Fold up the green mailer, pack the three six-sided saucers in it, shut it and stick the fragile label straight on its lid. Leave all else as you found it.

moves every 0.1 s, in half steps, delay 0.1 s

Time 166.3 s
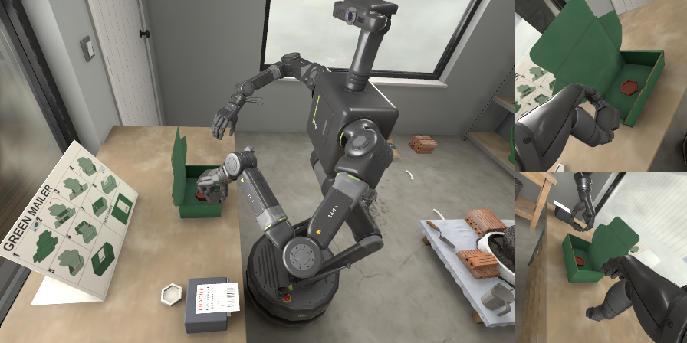C541 R486669496483594470455466418078t515500624i521594625m504594625r487593622l472594607e559617582 L482675417500600500590500457052t515489624i524422625m507422625r490457556l478459551e544652344

L451510592500502500500
L446516587e443504580
L454538573e463508566
L464562556
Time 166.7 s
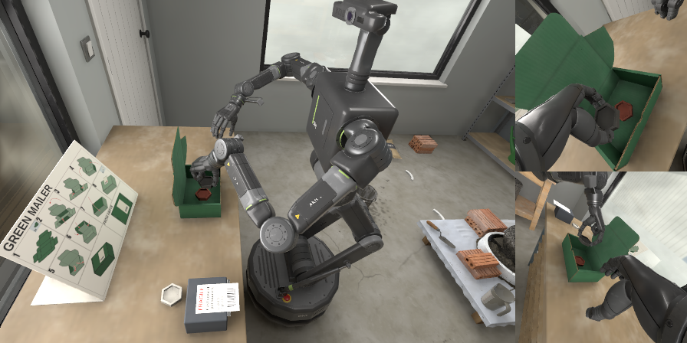C541 R486669496483594470454466418078t515500624i521594625m504594625r487593622l472594607e559617582 L471679435501600499590499456052t515489624i524422625m507422625r490457556l478459551e533654360

L479588529
L491594508
L499570497
L502534497
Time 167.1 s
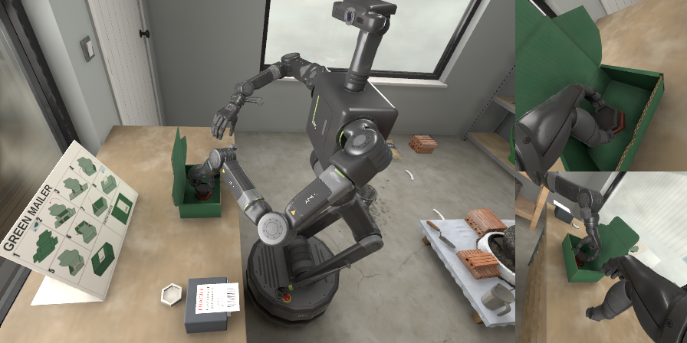C541 R486669496483594470454466418078t515500624i521594625m504594625r487593622l472594607e559617582 L468695440501600499590499456052t515489624i524422625m507422625r490457556l478459551e534658365

L501514498
L501512498
L501506498
L502502497
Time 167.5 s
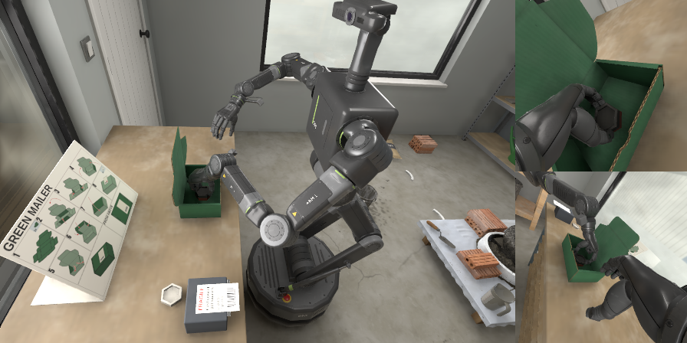C541 R486669496483594470455466418078t515500624i521594625m504594625r487593622l472594607e559617582 L468699440500600500590500456052t515489624i524422625m507422625r490457556l478459551e536661366

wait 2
Lt501492500i500504500m500504500
L501500498t500501500i500501500m500501500
L501498498i500499500m500499500
Lt500501500i500498500m500498500
Lt500501500i500497500m500497500
Lt500502500i500497500m500497500
Lt500507500i500491500m500491500r500502504l500501502
Lt500509500i500488500m500488500r500501504l501503503
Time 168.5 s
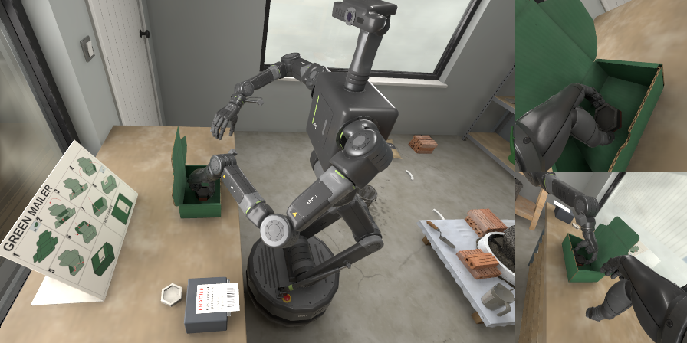C541 R486669496483594470455466418078t515500624i521594625m504594625r487593622l472594607e559617582 L468699439500600500590500456059t515492624i524418626m507418626r490457556l478459551e536661365

Lt500506500r500502507l501502505
Lm499495500
Lr500500504l500500503
Lr500500502
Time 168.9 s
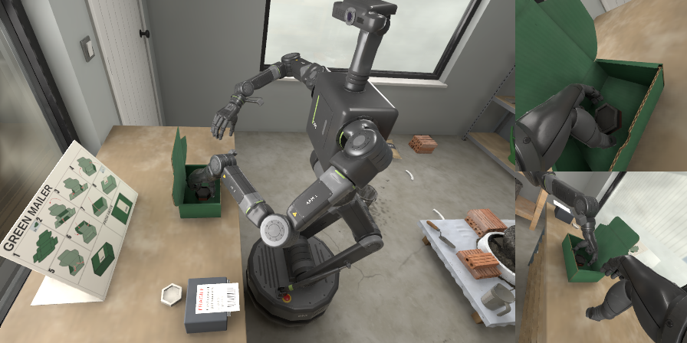C541 R486669496483594470455466418078t515500624i521594625m504594625r487593622l472594607e559617582 L468699439500600500590500456078t515500624i524407626m506407626r490459563l479461556e536661365

Lr500500502l500500502
hold
L501474498r500500502l500500502
L504434498r500501501
L507406492
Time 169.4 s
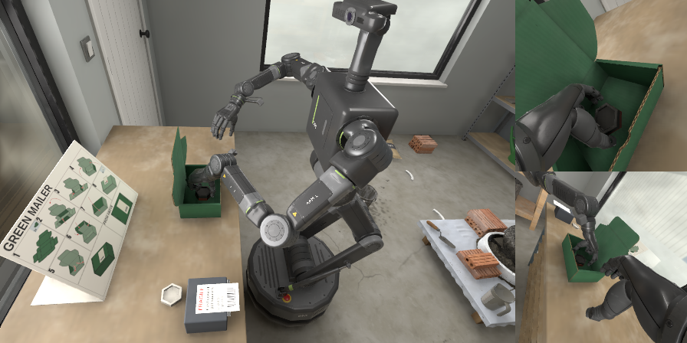C541 R486669496483594470455466418078t515500624i521594625m504594625r487593622l472594607e559617582 L468696439500600500590500456078t515500624i524407626m506407626r490459566l478461559e535659365

L511398485
L520414468
L535442442e511476444
L549470422
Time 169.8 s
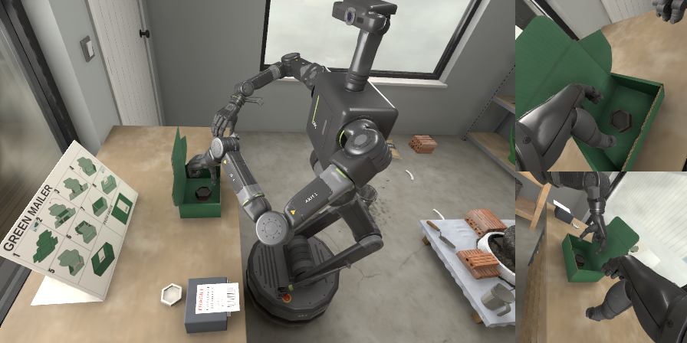C541 R486669496483594470455466418078t515500624i521594625m504594625r487593622l472594607e559617582 L470678436500600500590500456078t515500624i524407626m506407626r490460566l478461560e532654362

L555486411
L552494408
L541496406500504500500
L523498403500508500500
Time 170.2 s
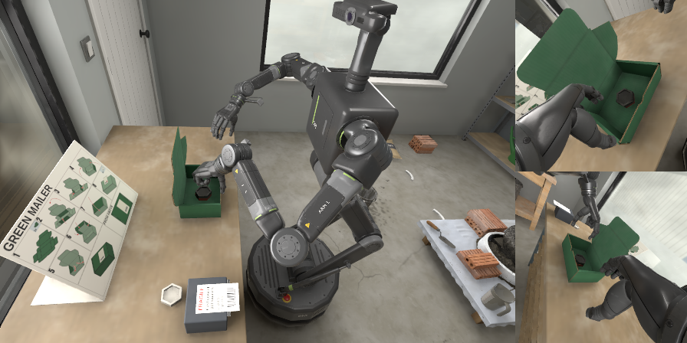C541 R486669496483594470455466418078t515500624i521594625m504594625r487593622l472594607e559617582 L482674417499600500590501456078t515500624i524407626m506407626r490460566l478461560e546651341

L500500402501512498500
L482502398499514497500
L472502399500516500500
L466502401500516500500
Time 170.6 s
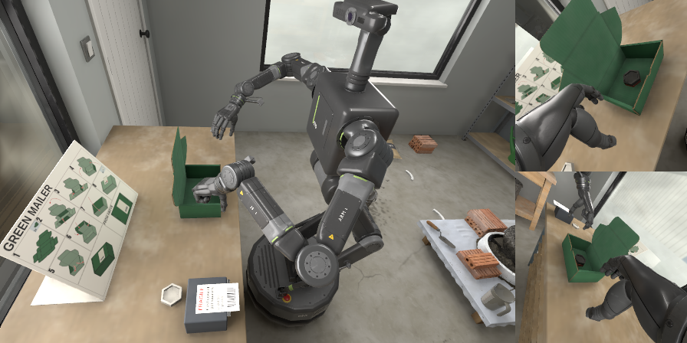C541 R486669496483594470455466418078t515500624i521594625m504594625r487593622l472594607e559617582 L481674396500600500586500448078t515500624i524407626m506407626r490460566l478461560e556643328

L466502401500516500500
L466502402500516500500
L467502403500516500500
L468502402500516500500
